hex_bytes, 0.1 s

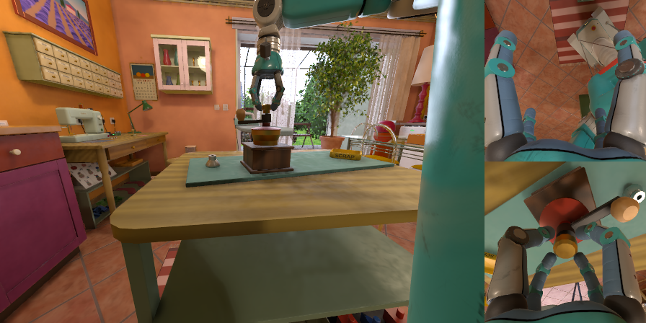R 68 -41 474, 1 100 0, -54 1 84, 37, tips 0 -25 123, 25 0 123, 0 25 123, -26 0 123. L -294 -281 82, 0 100 0, 71 0 71, 126, tips 0 73 123, 73 0 123, 0 -73 123, -73 0 123. Base. Head -45 14. Camera 925, 0 24 97, 100 0 0

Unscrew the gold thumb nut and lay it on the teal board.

7F87FD804801801AEBB4E800800800800800800800800800800800800800800800800800800000800800800800800800800800800800800800800800800800800
